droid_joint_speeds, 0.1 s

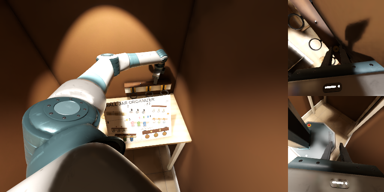R joints -25 41 -39 101 -131 28 -63, 188 -175 701, 18 56 -81, 98 -17 10, 30. L joints 63 53 -70 67 61 -76 135, 699 583 1012, 16 23 -96, 85 46 25, 27. Torso joints 925. Base. Head 48 46. Camera 107 61 1651, 46 52 -72, 75 -66 0

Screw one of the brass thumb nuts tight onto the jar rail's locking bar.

[0.00, 0.00, 0.00, 0.00, 0.00, 0.00, 0.00, 0.76, 0.05, 0.02, -0.11, 0.01, 0.06, 0.04, -0.93, 0.83, 0.000, 0.000, 0.000, 0.00, 0.00, 0.00]
